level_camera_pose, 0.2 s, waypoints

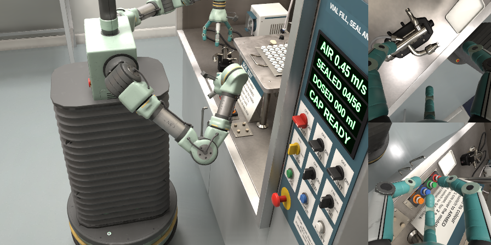R 151 959 1429, -15 70 70, 78 -36 52, 34, tips 0 -25 146, 21 12 146, -21 13 147. L 169 947 1834, -2 97 -24, -7 -24 -97, 121, tips 0 68 147, 59 -34 147, -59 -34 147. Base. Camera 1093, 1 62 78, 100 -1 0
R538740607485570570578464552034t500500500i500500500m500500500 L542737708498597476493476403121t500500500i500500500m500500500 B500500500

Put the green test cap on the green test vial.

R536739606484570570577465552034i501500500m499500500 L542737709t500500499i500501500
